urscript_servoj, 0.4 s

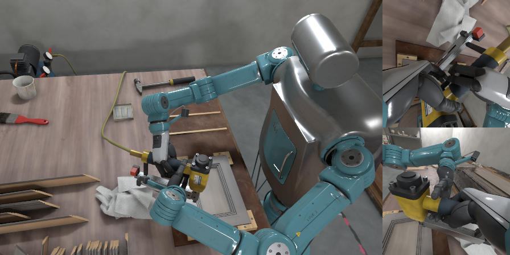R joints 72 8 -47 73 83 -81 4, 511 56 975, -47 27 -84, 53 84 -3, 0, tips 14 45 122, 22 51 123, 5 52 122. L joints 68 29 -46 76 109 -98 103, 491 71 994, -49 -87 0, -2 2 100, 66, tips 16 -4 124, 21 -85 125, 4 -85 125. Torso joints 260. Base. Camera 645 662 1784, -19 -69 -70, -98 19 8
servoj([1.2601, 0.1418, -0.8134, 1.2759, 1.4496, -1.4146, 0.0695]) # right
rq_move(255) # right
set_thumb([0.014, 0.045, 0.122]) # right
set_index([0.022, 0.051, 0.123]) # right
set_middle([0.005, 0.052, 0.122]) # right
servoj([1.1925, 0.5047, -0.8018, 1.3199, 1.9074, -1.7074, 1.7974]) # left
rq_move(81) # left
set_thumb([0.016, -0.004, 0.124]) # left
set_index([0.021, -0.085, 0.125]) # left
set_middle([0.004, -0.085, 0.125]) # left
set_torso([0.260])
set_base([0.000, 0.000, 0.0000])

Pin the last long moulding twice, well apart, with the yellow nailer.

servoj([1.2085, 0.3472, -0.7261, 1.3864, 1.5607, -1.5102, -0.0125]) # right
set_thumb([0.019, 0.067, 0.112]) # right
set_index([0.019, 0.035, 0.115]) # right
set_middle([0.005, 0.049, 0.120]) # right
servoj([1.2305, 0.3168, -0.8675, 1.2826, 1.8316, -1.5968, 1.8959]) # left
rq_move(88) # left
set_thumb([0.015, -0.008, 0.124]) # left
set_index([0.021, -0.086, 0.125]) # left
set_middle([0.004, -0.086, 0.125]) # left
